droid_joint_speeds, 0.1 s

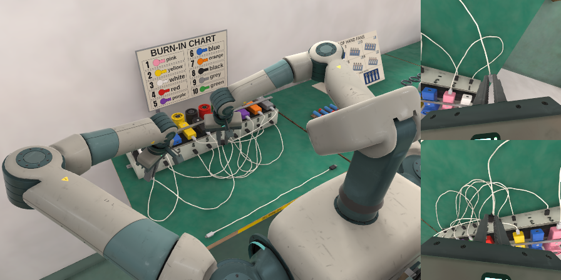R joints 109 20 -110 103 -97 80 -71, 657 -93 953, 34 -17 -93, 44 90 0, 16. L joints 111 36 -112 114 -101 82 -71, 633 221 954, 33 21 -92, -52 85 0, 12. Torso joints 644. Base. Camera -98 348 1657, 70 -36 -62, -49 -87 -5

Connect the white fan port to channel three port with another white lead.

[-0.11, -0.33, 0.14, -0.53, 0.03, -0.17, -0.81, 1.00, -0.01, 0.09, 0.00, -0.07, -0.07, -0.15, -0.54, 1.00, 0.000, 0.000, 0.000, 0.00]
